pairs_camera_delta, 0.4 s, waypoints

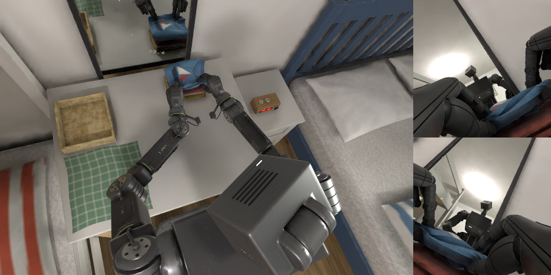R -29 -238 1042, -69 -38 61, -8 -80 -60, 4, tips 12 26 106, 22 42 106, 2 43 107, -9 36 47, -18 35 43. L -113 -207 1015, -7 -60 80, 8 80 60, 3, tips 12 -27 106, 19 -42 105, 6 -43 106, -8 -36 47, -18 -35 43. Base. Camera 1748, 15 -39 -91

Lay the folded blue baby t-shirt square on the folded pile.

R: position x=+0 y=+4 z=+3 rotation rx=+0.3 ry=-0.1 rz=+0.6 grip=-4 thumb thumb_x=+2 thumb_y=+22 thumb_z=-7 index index_x=-5 index_y=-10 index_z=-4 middle middle_x=+2 middle_y=-10 middle_z=-5 ring ring_x=+0 ring_y=+0 ring_z=+0 little little_x=+0 little_y=+0 little_z=+0 | L: position x=+0 y=+3 z=+2 rotation rx=+0.3 ry=-0.2 rz=+0.1 grip=-3 thumb thumb_x=+2 thumb_y=-22 thumb_z=-7 index index_x=-2 index_y=+10 index_z=-4 middle middle_x=-1 middle_y=+10 middle_z=-5 ring ring_x=+0 ring_y=+0 ring_z=+0 little little_x=+0 little_y=+0 little_z=+0
